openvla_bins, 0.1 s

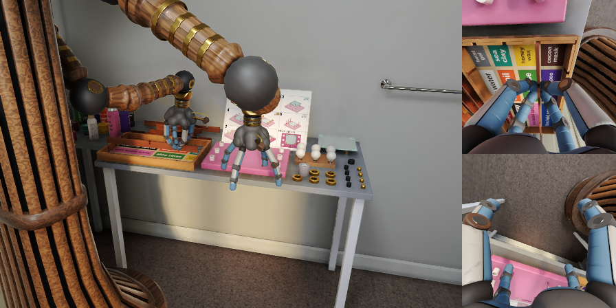R 67 66 1239, -2 92 40, -84 -23 50, 195, tips 0 -110 179, 109 0 179, 0 109 179, -109 0 179. L -227 -37 1515, -16 87 46, 50 47 -73, 5, tips 0 12 177, 12 -1 177, 1 -12 177, -12 1 177. Base. Camera 653, 2 -92 -40

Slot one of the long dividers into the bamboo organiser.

128 128 128 128 128 128 255 128 128 128 128 128 128 128 128 128 128 128 128 128 129 129 128 129 127 0 128 128 128 128 129 129 128 128 128 128 127 129 128 128 128
